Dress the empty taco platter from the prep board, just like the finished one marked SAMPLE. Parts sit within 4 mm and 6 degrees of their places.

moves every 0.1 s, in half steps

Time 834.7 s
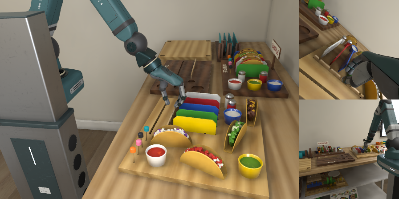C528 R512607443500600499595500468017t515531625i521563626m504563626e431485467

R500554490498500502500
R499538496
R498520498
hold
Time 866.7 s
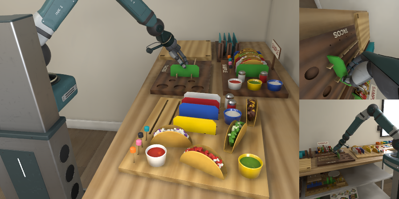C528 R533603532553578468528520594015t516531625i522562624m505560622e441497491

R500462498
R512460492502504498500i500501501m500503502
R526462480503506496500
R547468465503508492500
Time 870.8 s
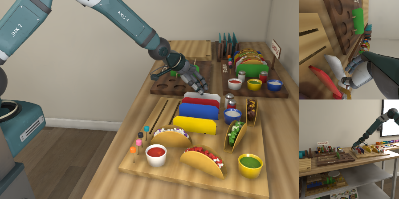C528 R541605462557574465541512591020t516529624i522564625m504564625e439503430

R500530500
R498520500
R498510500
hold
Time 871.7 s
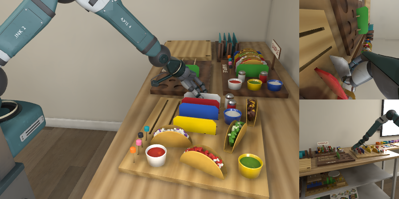C528 R541610462557574465541512591011t515533625i522559624m504559624e441505430

Rt501509499i500493498m500492496
Rt501510498i500494498m500493497
Ri499494499m500494498
Rt501510497i499494498m501494497
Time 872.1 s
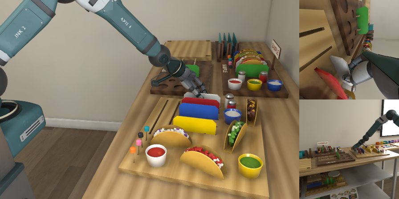C528 R541610462557574465541512591001t516537625i521554623m504553621e441505430

Rt500511497i499494498m501493497
Rt500512497i499492497m501493496
Rt500514496
Rt500515495i499492496m500493495
Rt499516494
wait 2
R500494500
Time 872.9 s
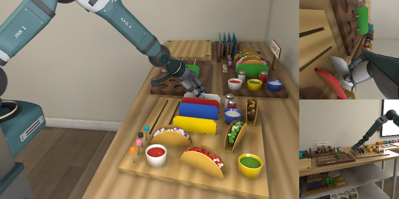C528 R541610462557574465541512591000t515537625i520552622m506552620e441505430

R500484500
R500472500
R496466499
R482464499500500502500
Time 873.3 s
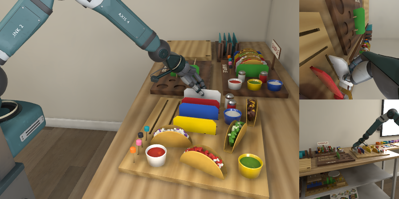C528 R541605462557574465540512591000t515537625i520552622m506552620e439503429

R464462498497496504500
R445454499495494503500
R435446499493492503500
R433446499493490503500
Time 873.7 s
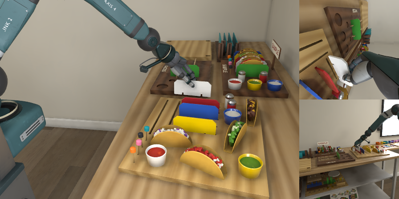C528 R532596462557574465537514592000t515537625i520552622m506552620e428493427

R440452498495492503500
R456464498495494503500
R472478499
R488490500
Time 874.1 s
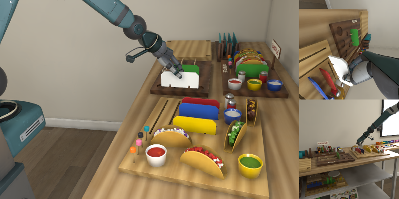C528 R520587461558574466532519593000t515537625i520552622m506552620e418487424

R496496499
hold
hold
hold
B506500500
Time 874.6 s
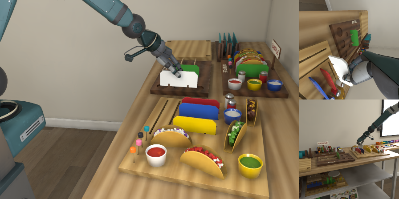C528 R519586461558574465532519593000t515537625i520552622m506552620e418486424

B515500500
B526500500
B537500499
B546500499
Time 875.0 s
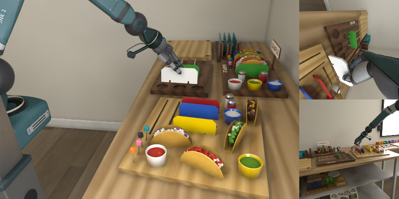C528 R521586472558574466532519593000t515537625i520552622m506552620e420486434

B552500499
B558500499
B563500499
B565500499
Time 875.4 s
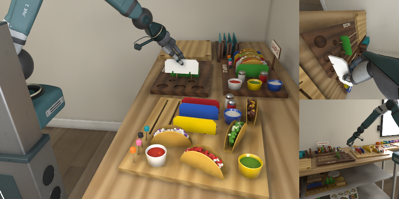C528 R526586496558574465532519593000t515537625i520552622m506552620e425486459

B565500499
B564500499
R500500500 B561500499
B556500499
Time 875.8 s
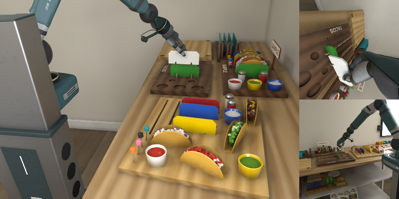C528 R531586524557574465532519593000t515537625i520552622m506552620e430486487

B549500499
B541500499
B532500499
B521500499
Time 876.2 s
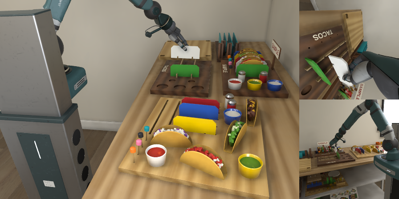C528 R535586542557574465532519593000t515537625i520552622m506552620e434486505

B511500500
hold
hold
hold
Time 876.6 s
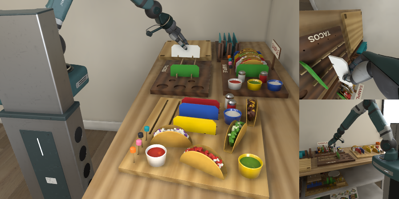C528 R536586544557574465532519593000t515537625i520552622m506552620e434486508

hold
R500514500
R500530500
R502548502500500498500
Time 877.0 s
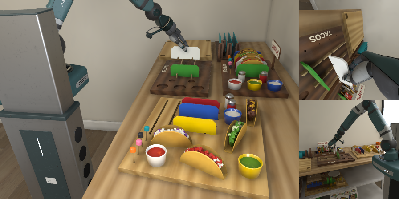C528 R536589544557574465532519593000t515537625i520552622m506552620e436487508

R502558502
R500552502500498498500
R500536502
R500518502500500498500
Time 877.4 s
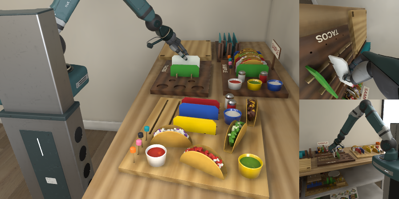C528 R536600545559573465532518593000t515537625i520552622m506552620e442491511

hold
hold
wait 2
R500502498
R500506498
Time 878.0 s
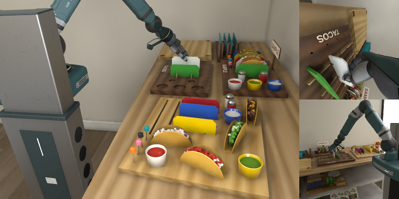C528 R536600545559573466532518593000t515537625i520552622m506552620e442492511

R500508500
R500510500
R498514500
R498516500
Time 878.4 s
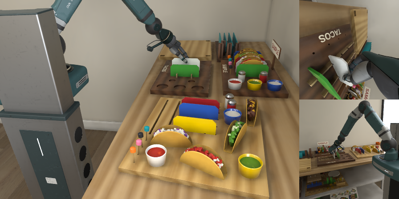C528 R536602545559573466532518593000t515537625i520552622m506552620e443493512

R500514500
R500512500
R500510500
R500506500
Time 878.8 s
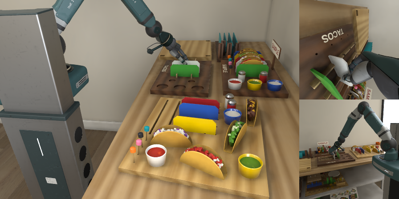C528 R536606545559573466532518593000t515537625i520552622m506552620e445494512

hold
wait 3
Rt500508498i500497499m500497498
Rt500499500i500499500m500499500
Rt500498500i500502500m500502500
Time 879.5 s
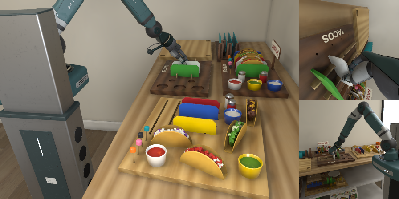C528 R536606545559573466532518593001t515536625i520553623m506552620e445494512

Rt500496500i500504500m500504501
R500492500t500492499i500509501m500510502
R500482500i500510502m499510503
R500470500t500496499i501506502m499506503
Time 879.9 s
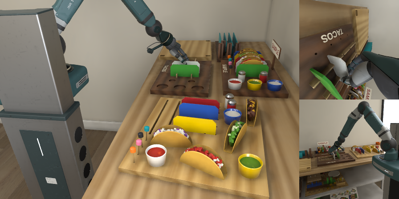C528 R536604545559573466532518593016t515529624i520561624m505561622e444493512

R504464501t500499500m499503503
R524474500502504500500i501501501
R551484501504508499500m499501501
R571490502506510499500
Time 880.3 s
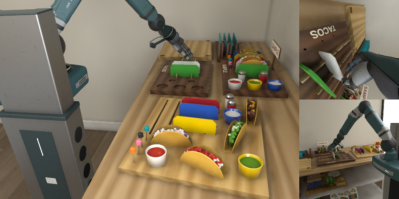C528 R542598545558573465535516592021t515528624i521564625m504564625e444493511

R577490501507510497500m500501500
R561490500507508497500
R540494501505506497500
R520496499
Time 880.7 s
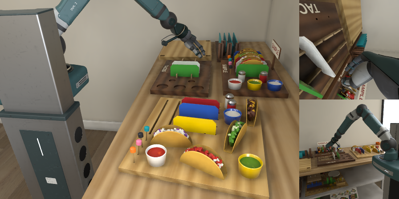C528 R554597545557574465541512591021t515528624i521564625m504565625e451498512

hold
hold
hold
hold
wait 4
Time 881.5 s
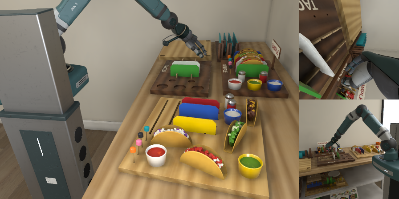C528 R556596545557574465541511590021t515528625i521564625m504565625e451498512

B498500500
B491500500
B481500500
B470500500
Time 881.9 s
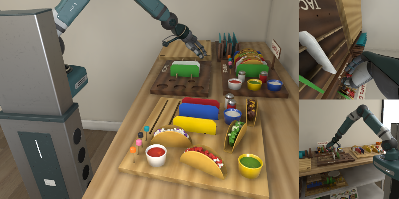C528 R555597541557574465541511590021t515528624i521564625m504565625e450498508

B461500501
B454500501
B447500501
B441500501
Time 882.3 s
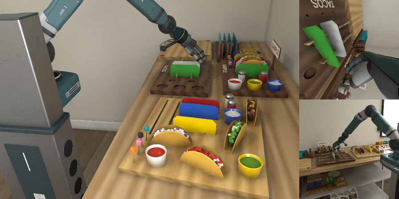C528 R552597525557574465541511590021t515528624i521564625m504565625e446498488

B437500502
B435500502
B433500502
B434500501
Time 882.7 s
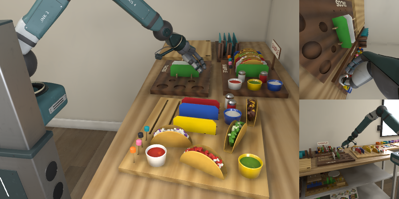C528 R545597494558574465541511591021t515528624i521564625m504565625e441498460

B436500501
B439500501
B444500501
B451500501
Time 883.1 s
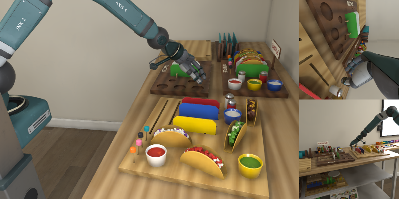C528 R540596468558574465540511591021t515528625i521564625m504565625e436498434

B458500501
B466500501
B476500501
B486500500
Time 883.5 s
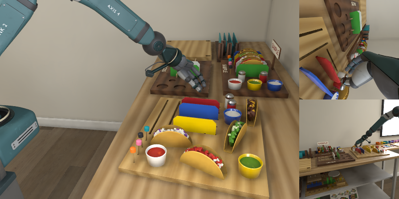C528 R537596454558574466540511591021t515528625i521564625m504565625e433498419

hold
hold
R502510500 B500500500
R502520498
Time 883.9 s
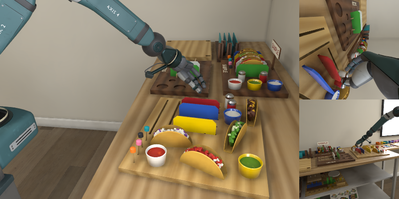C528 R537597452558574465540511591021t515528625i521564625m504565625e433499418

R503528494502502500500
R503536494502502502500
R502540498
R500538498500500500500
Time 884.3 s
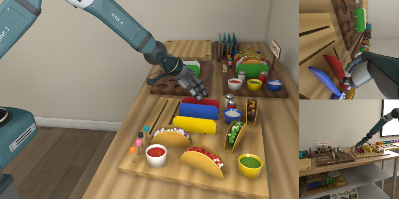C528 R537605451557575465541511590021t515528625i521564625m504565625e436502419

R500530500
R500520500
R500510500
hold
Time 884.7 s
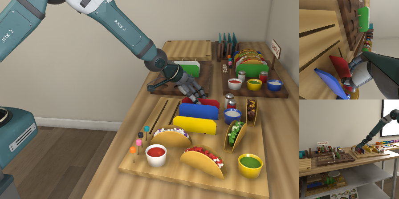C528 R538610451557574465541511590021t515528625i521564625m504565625e438505419

hold
hold
Rt500507500i500492498m500493498
Rm500492497
Rt500507500i500493498m500492497
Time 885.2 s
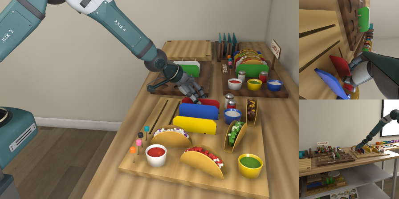C528 R538610451557574465541511590009t515534625i521557624m504558623e438505419

Rt501509499i500493498m500493497
Rt501508498i500494498m500494497
Rt501508498i499494498m500494497
Rt501511497i499493497m500494497
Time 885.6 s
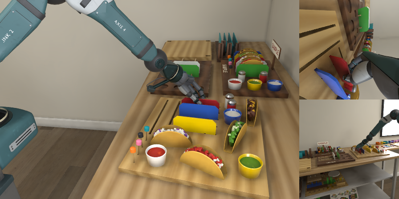C528 R538610451557574465541511590001t516537624i521554623m504553621e438505419

Rm501494497
Rt501513496i500493497m501494497
Rt501514495
Rt500515495i499492497
Rt500516494i499492496
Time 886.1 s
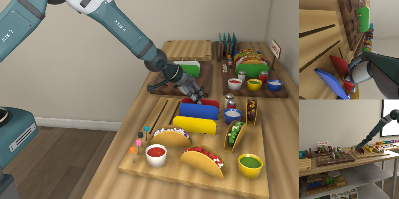C528 R538610451557574465541511590000t516538625i521553623m505552620e438505419

hold
R500494500
R500484500
R500474500
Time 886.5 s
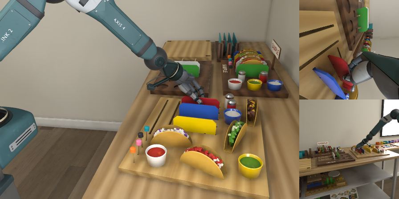C528 R538607451557575465541511590000t516538625i521553622m505552621e438504419

R496466501
R484462501498498502500
R467462500496496501500
R451454502496492501500
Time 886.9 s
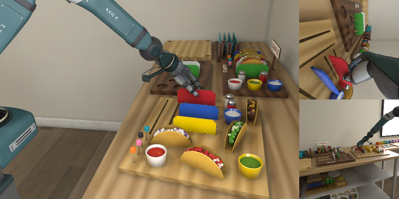C528 R534600451557574465539512591000t516538625i521553622m505552621e432498418

R441446502493492503500
R441446502493492503500
R447452503495492503500
R461464501495494503500
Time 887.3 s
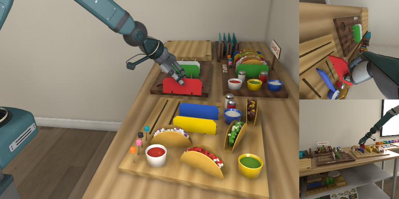C528 R521589452558574466533517593000t516538625i521553622m505552621e420489415

R474476500
R488488500498498502500
hold
hold
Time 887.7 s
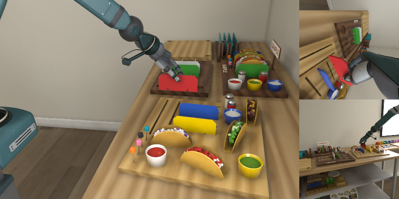C528 R518586452558574466531519593000t516538625i521553622m505552621e416487414

hold
hold
B502500500
B508500500
B518500500
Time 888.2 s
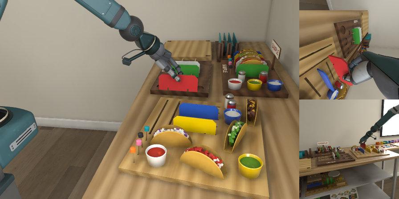C528 R518586453558574466531519593000t516538625i521553622m505552621e417487415

B528500499
B537500499
B544500499
B551500499
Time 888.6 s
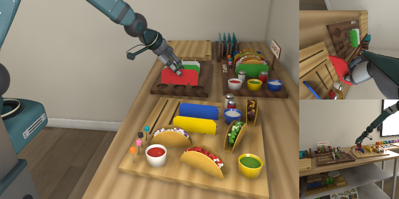C528 R521586468558574466531519593000t516538625i521553622m505552621e420487430

B556500499
B561500498
B565500498
B567500498
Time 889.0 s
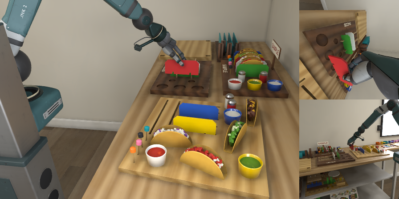C528 R526586494558574466532519593000t516538625i521553622m505552621e425487456

B568500499
B567500499
B565500499
B562500499
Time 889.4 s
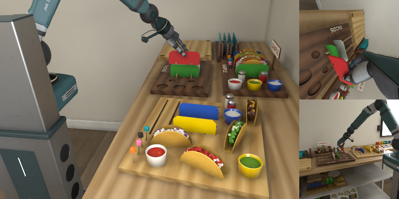C528 R531586519558574465532519593000t516538625i521553622m505552621e430487485

B558500499
B552500499
B545500499
B537500499
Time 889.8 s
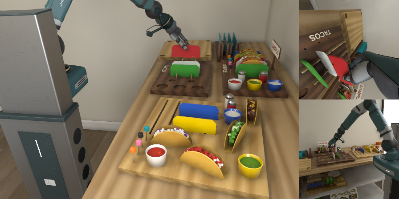C528 R537586545558574465532519593000t516538625i521553622m505552621e435487508

B528500499
B520500499
B511500500
hold
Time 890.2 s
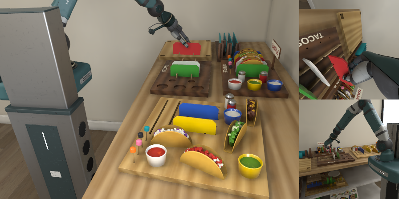C528 R539586554557574465532519593000t516538625i521553622m505552621e437487517

hold
hold
hold
hold
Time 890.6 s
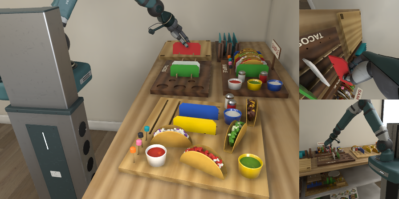C528 R539586554558574465532519593000t516538625i521553622m505552621e437487517

R500500500
hold
hold
R500514502
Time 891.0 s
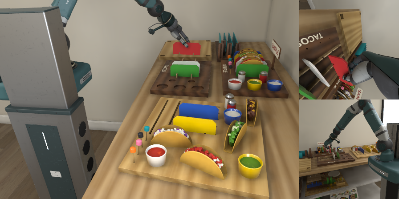C528 R539586554558574465532519593000t516538625i521553622m505552621e437487517

R501530504502500498500
R503548509503500496500
R503556509505502497500
R503550509505502497500
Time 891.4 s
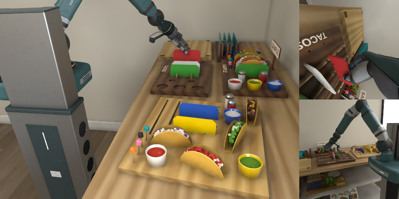C528 R539597556559574466533516593000t516538625i521553622m505552621e442490520

R501536506
R499518504
hold
hold
R498504500
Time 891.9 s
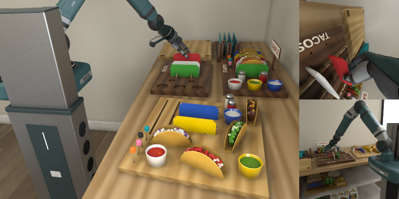C528 R539600556559574467533515593000t516538625i521553622m505552621e444492521

R498508500
R500510500
R500512500
R500512500
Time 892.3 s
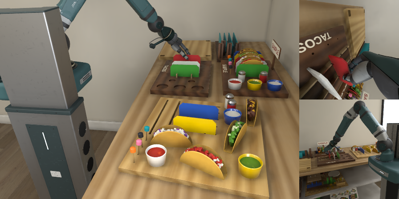C528 R539602556559574467533515593000t516538625i521553622m505552621e446493522

R500514500
R500514500
R500514500
R498510500
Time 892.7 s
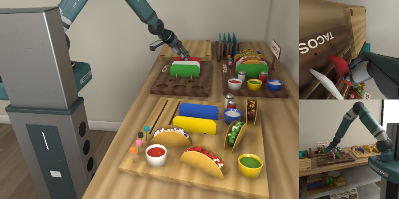C528 R539605556559574467533515593000t516538625i521553622m505552621e447495522

R498506500
hold
hold
Rt499504499i499494497m500496498
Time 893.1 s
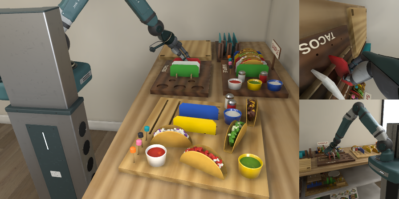C528 R539606556559574467533515593000t515538625i521553622m505552620e448495523

Rt500502499i500498499m500498499
Rt500499500i500501500m500501500
R500498500t500498500i501504501m500504501
R500492500t500496500i500506501m500506501
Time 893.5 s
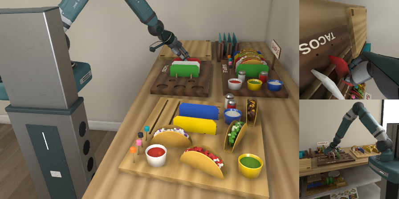C528 R539606556559574467533515593004t515535625i521554622m505553621e448495522

R500482500t500492500i500510502m500510503
R500470500t500494499m500507503
R504464499i500504502m499505503
R519470495502504498500i500501501m499502502
